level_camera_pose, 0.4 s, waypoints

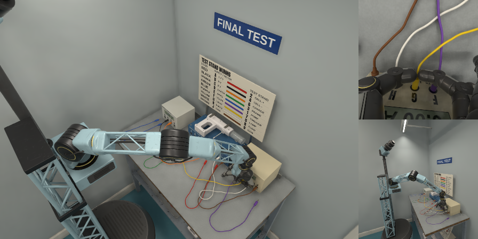R 315 1289 790, 6 100 7, -74 0 68, 0, tips 0 -15 158, 30 108 169, 0 9 159, -30 109 169. Camera 1326, -3 69 72, 100 4 0
R579822447506600507426500568000t500500500i500500500m500500500r500500500

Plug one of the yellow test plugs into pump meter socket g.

R579822448505600506427500568020t500492500i500516488m500512501r500516488
